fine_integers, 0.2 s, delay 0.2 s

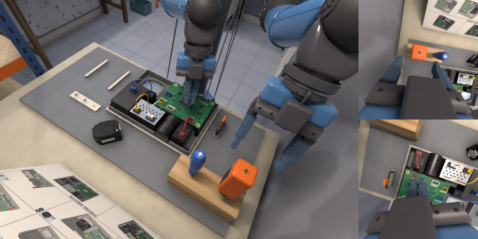R 529 94 152, 33 10 -94, 32 -95 1, 8. L 694 264 267, 40 -7 -91, -18 -98 0, 72. Camera 888 158 564, -55 -13 -82, -35 93 9
52871,9371,15227,-30046,-4999,-5318,763,69433,26360,26653,30243,-2715,6428,7222

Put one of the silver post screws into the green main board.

54316,13916,10131,-29892,-5219,-5316,0,69457,26377,26629,30238,-2716,6424,7222
